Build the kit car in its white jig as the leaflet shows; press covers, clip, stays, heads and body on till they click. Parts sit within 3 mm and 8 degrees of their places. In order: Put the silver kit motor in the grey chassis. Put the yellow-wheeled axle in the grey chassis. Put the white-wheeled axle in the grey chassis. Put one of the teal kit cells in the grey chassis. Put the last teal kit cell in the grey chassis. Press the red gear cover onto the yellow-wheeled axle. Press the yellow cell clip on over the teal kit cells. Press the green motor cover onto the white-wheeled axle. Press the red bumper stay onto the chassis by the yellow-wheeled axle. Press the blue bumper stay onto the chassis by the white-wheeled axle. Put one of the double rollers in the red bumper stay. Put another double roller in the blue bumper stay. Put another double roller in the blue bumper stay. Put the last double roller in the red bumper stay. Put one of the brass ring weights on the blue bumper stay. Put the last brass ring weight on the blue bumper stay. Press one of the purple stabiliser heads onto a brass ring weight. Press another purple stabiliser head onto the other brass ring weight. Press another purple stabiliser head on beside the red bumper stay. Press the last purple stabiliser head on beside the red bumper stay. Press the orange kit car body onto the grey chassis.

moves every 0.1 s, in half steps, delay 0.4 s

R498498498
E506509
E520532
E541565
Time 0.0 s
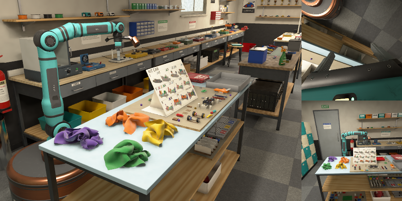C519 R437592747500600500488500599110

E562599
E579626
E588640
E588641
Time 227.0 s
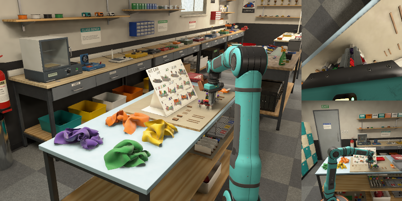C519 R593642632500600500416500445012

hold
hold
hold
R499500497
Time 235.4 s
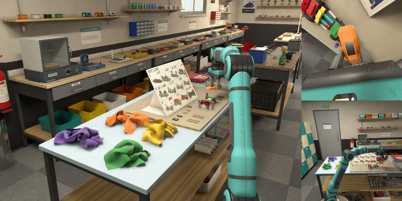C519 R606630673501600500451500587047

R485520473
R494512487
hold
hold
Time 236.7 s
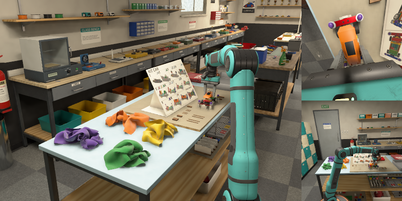C519 R594637654500600500415501552047

R501516497
R501516497
R501516497
R501518497
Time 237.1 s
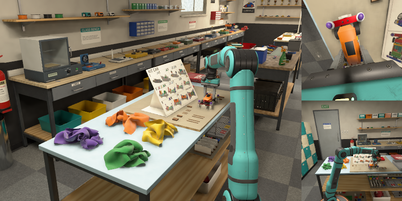C519 R594640654500600500414501552047

R502522499
R502524499
R502522499
R501512497
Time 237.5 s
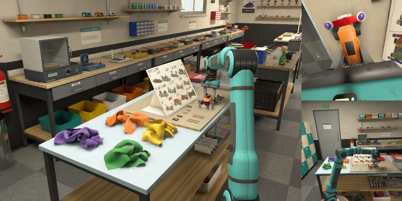C519 R594642654500600500414500552047

R501502497
R501496497
R501490497
hold
R501490497
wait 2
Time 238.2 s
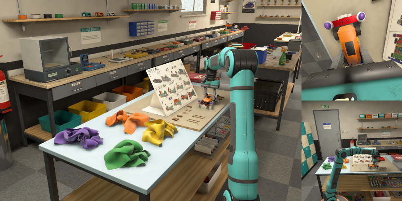C519 R594642654500600500414500552047

hold
hold
R501500497
R501502497
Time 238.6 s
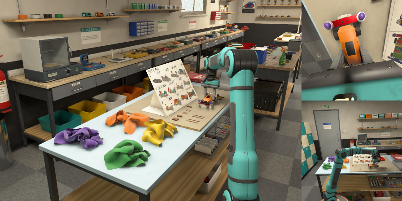C519 R594641654500600500415501552047

R501504497
R502500499500500500510
R501498497500500500509
hold
hold
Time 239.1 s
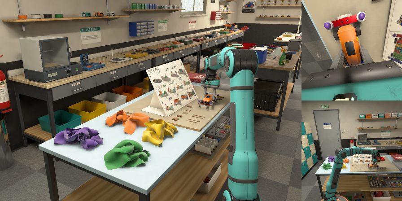C519 R594642654500600500415501552047

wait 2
R502484499
R501466497
R501440495
R501418486
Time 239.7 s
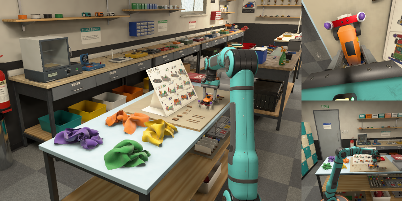C519 R594642654501600499415501552056

R501402462
R499396437
R499400421
R500412418500500500513
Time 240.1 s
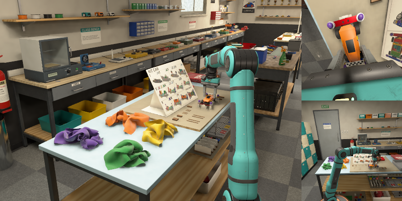C519 R594637653501600500415501552056

R499434433
R501454448
R501474467
R501488478
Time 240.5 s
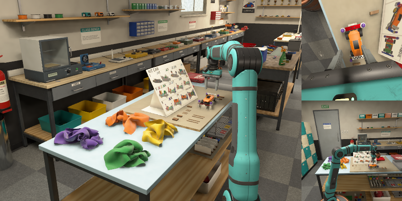C519 R594621645501600500415500552057

hold
hold
R501496497
hold
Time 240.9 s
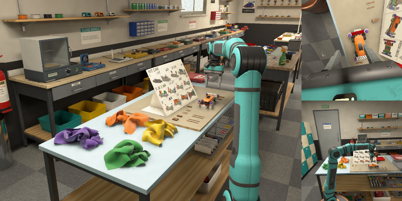C519 R594614637501600500415501552069

hold
hold
hold
hold
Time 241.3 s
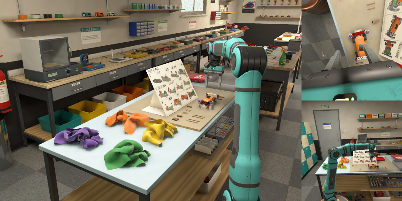C519 R594614636501600500415501552069

hold
hold
hold
hold
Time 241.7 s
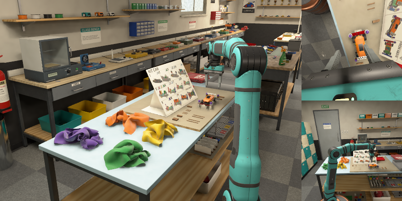C519 R594614636501600499415501552069

done
